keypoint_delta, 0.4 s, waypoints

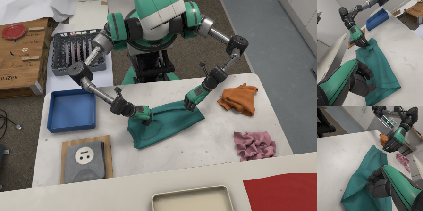R -61 1054 583, 0 100 -1, 95 1 32, 0, tips 17 46 121, 20 60 126, 3 52 124, -13 50 122, -28 52 109. L 183 1022 656, 0 100 0, 90 0 44, 16, tips 15 -31 124, 21 -62 126, 4 -62 126, -13 -62 122, -28 -64 110. Base. Camera 1093, 1 85 53, 100 -2 0

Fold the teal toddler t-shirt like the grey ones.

R509496477501500499500500500t502522488i499479491m501494497r500500500l500500500 L500500500496501497504501501t500500500i500500500m500500500r500500500l500500500 B500500500
